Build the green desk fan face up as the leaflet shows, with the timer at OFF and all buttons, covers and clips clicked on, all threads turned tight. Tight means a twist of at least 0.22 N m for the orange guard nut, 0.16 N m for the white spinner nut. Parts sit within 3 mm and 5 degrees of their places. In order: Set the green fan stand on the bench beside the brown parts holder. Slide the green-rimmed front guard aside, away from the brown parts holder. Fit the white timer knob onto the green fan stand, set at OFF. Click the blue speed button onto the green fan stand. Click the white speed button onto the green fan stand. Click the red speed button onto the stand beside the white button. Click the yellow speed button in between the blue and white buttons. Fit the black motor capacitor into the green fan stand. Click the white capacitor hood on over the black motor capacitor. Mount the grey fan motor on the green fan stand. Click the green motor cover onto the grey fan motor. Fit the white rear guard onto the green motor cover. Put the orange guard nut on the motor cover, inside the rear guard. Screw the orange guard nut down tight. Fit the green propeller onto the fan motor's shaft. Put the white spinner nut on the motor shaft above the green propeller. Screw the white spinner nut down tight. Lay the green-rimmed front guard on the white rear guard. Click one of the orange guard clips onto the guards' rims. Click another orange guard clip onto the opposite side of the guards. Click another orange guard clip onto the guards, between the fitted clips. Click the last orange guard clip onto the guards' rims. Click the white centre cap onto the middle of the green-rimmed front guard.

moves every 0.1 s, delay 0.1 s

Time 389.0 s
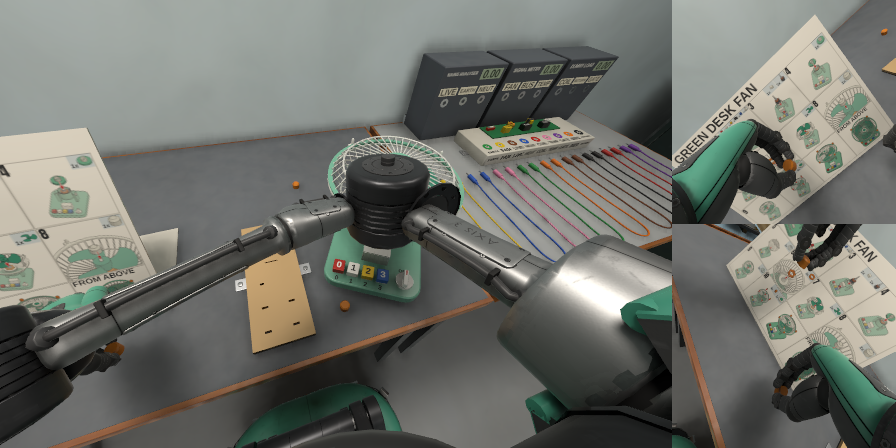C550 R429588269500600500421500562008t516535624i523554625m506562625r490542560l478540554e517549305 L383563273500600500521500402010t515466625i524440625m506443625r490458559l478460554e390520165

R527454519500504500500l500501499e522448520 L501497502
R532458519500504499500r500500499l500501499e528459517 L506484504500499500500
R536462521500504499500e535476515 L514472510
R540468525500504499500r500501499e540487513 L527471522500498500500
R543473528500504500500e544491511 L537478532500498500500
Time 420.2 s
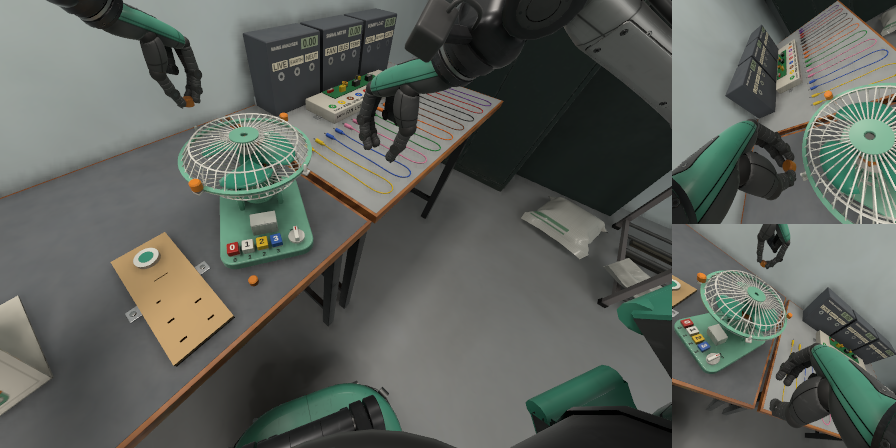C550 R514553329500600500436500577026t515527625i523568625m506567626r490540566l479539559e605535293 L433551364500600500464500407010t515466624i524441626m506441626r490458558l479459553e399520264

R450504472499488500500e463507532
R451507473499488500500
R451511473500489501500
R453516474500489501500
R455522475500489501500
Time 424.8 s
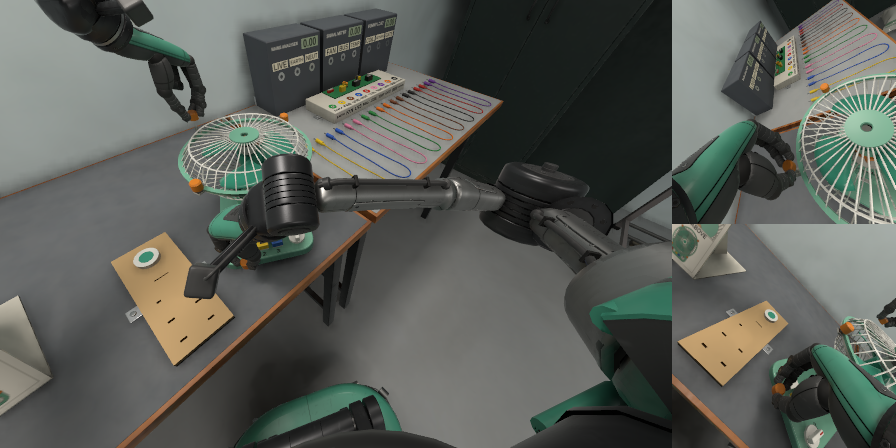C550 R466586302500600500418500557010t515535625i524560626m507559626r490541560l478540554e566554311 L433558363500600500465500406010t515466624i524441626m506442625r490458558l479459553e397523263

R502458502500519500500r500501498l500501499
R502460502499518500500l501501499
R502461503500518499500e480475508
R503463503500519499500e482464507
R503463504500519500500e487455506
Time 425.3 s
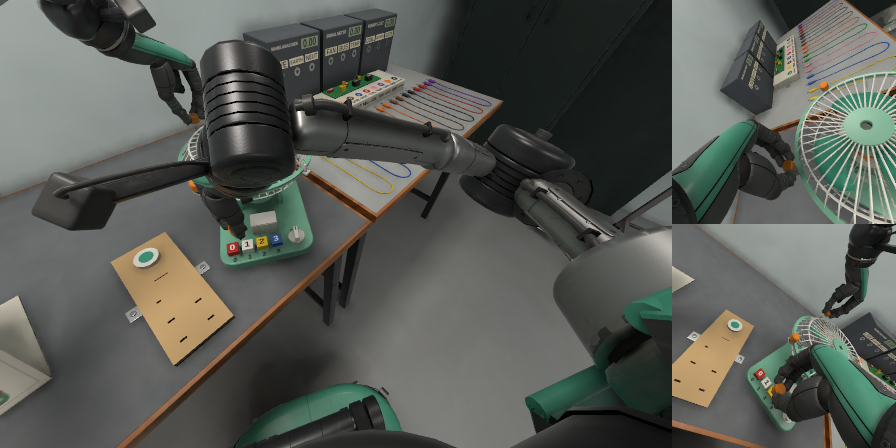C550 R467567304500600500438500579010t516535625i524560626m506559626r490543558l479541553e558546314 L433559363500600500465500406010t515466624i524441626m506442625r490458558l479459553e397523262

R504464506500519500500t501507498m500497499e492452503
R506465508500519499500t500506499e495453500
R507465510500518499500r500499501l500499501e498453496
R510468512500518500500e503455493
R513471516500519500500i500497499e507458491
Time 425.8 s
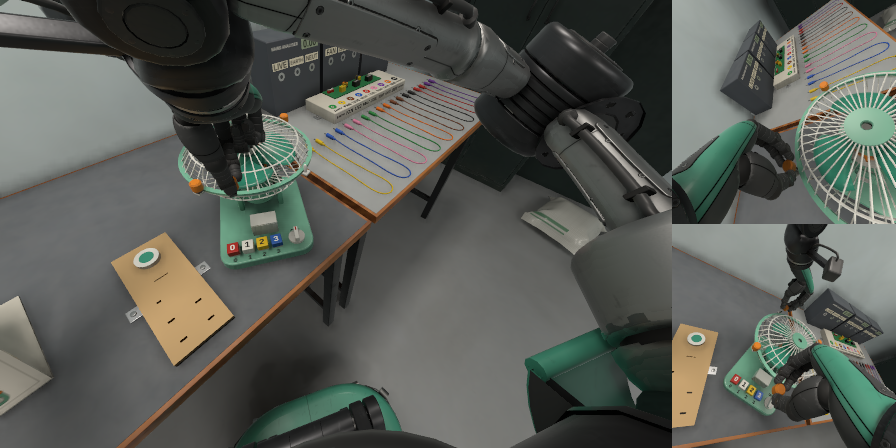C550 R469548308500600500469500595010t515534625i524560626m506559626r490542558l479541553e553522315 L433559363500600500465500406010t515466624i524441626m506442625r490458558l479459553e397524263

R517480522500519500500e513467491 Le500501501
R519490528500519500500e518474491
R521503531500518500500e518480491
R522513531500518500500e518483491
R523521532500519500500e516485491
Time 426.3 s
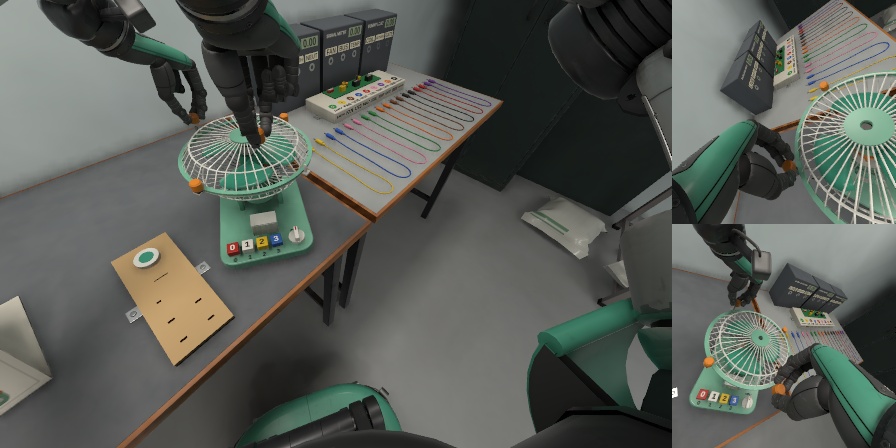C550 R479541321500600500505500600010t515534625i524560626m506559626r490542559l478540554e562504309 L433559363500600500465500406010t515466624i524441626m506442625r490458558l479459553e397524263

R523523532500519500500t501507498e513491494 L500499500
R521528529500517500500t501508498i499496499e508501499
R517531523501514500500t501509497i499496498
R510527513501508499500t500506498i499497499
R503518504
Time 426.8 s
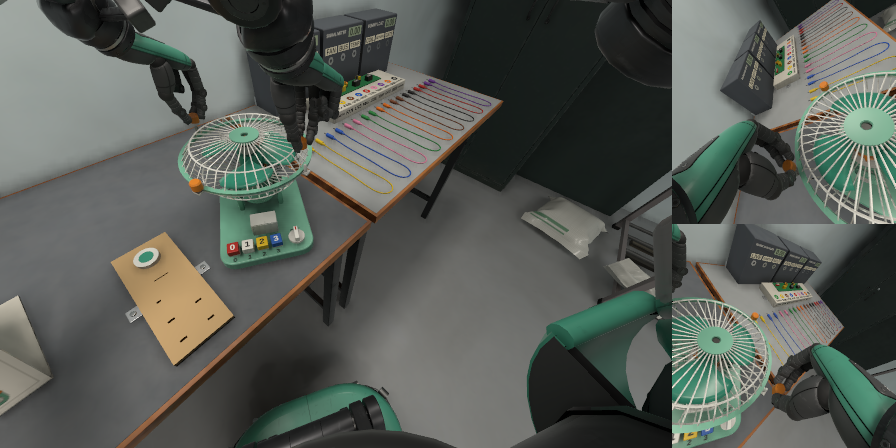C550 R489555336500600500534500594009t516535625i524560625m506559626r490542559l478540554e566505309 L433559363500600500465500406010t515466624i524441626m506442625r490458558l479459553e397524262

R500509500
R500502499500500500500i499496499m500497499
hold
hold
hold
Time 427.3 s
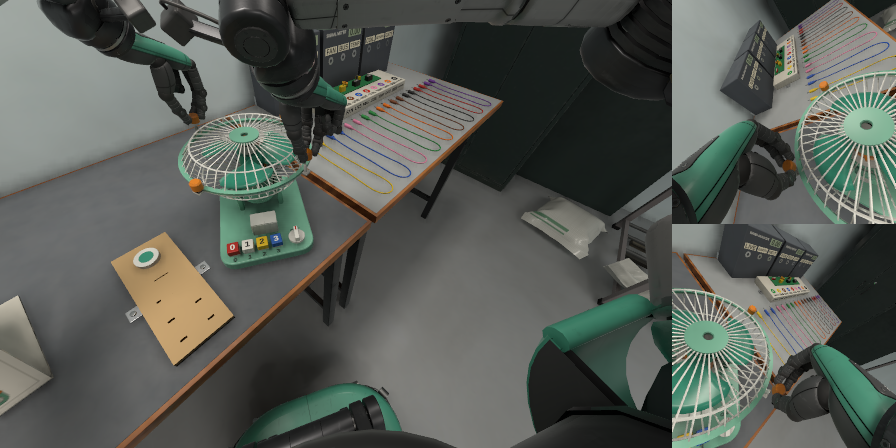C550 R490559336500600500535500594010t515534625i524560625m506559626r490542559l478540554e566506309 L433559363500600500465500406010t515466624i524441626m506442625r490458558l479459553e397524263

hold
R497504501 L498502501
R495508502 L497504501
R496510502 L498507501
R499510501 L499509501
R501510500 L500510500
